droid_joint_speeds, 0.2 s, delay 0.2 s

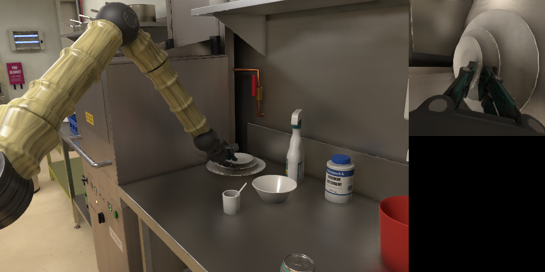R joints 129 11 -25 99 -24 24 121, 871 -596 952, 73 -29 -62, -57 24 -79, 18. Torso joints 638. Camera -425 -712 1425, 95 16 -27, 15 -99 -4

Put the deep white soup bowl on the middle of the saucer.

[0.07, -0.02, -0.02, 0.12, 0.02, 0.04, -0.03, 0.84, 0.000]
